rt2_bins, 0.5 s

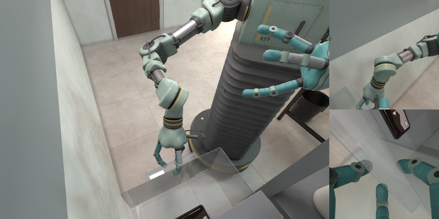R 637 -251 178, 47 17 -87, 85 -35 40, 36, tips 0 -27 146, 23 13 146, -23 9 145. L 505 -114 534, 3 -100 -7, -92 -6 38, 142, tips 0 82 147, 71 -41 147, -71 -41 147. Camera 862 -195 736, -61 -22 -76, -34 94 0

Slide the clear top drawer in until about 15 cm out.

0 135 134 128 128 128 128 218 128 128 128 128 128 128 128 128 128 128 128 128 128 128 128 0 128 128 128 128 128 128 128 128 128
